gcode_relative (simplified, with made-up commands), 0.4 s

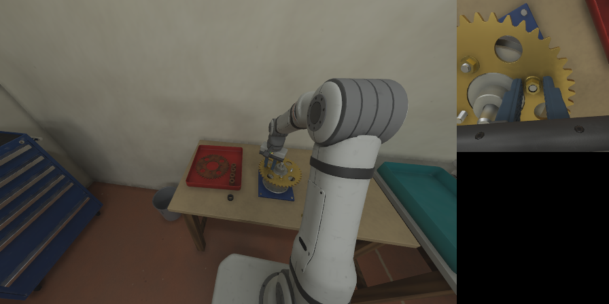R 547 55 147, 1 0 -100, 36 93 0, 24. Base. Head 10 42. Camera 6 165 703, 73 13 -67, 18 -98 0

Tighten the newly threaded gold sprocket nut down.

G91 G1 X0.2 Y0.0 Z-0.3 A0.0 B0.0 C-0.4 S0.0
